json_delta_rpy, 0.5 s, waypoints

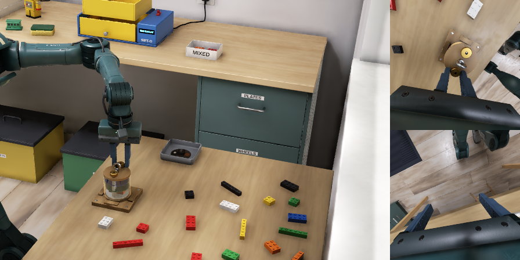R 341 -239 165, 0 0 -100, 0 100 0, 110. L 526 187 105, 0 1 -100, -92 -38 -1, 25. Base. Camera 1274 -1007 946, -36 81 -46, 90 43 5

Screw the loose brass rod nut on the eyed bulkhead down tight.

{"left": {"position": {"x": -2.2, "y": -1.1, "z": 1.0}, "rotation": {"roll": -0.1, "pitch": -0.1, "yaw": 30.7}, "grip": 0.00}, "base": {"forward": -0.1, "left": 0.1, "turn_left": 0.0}}
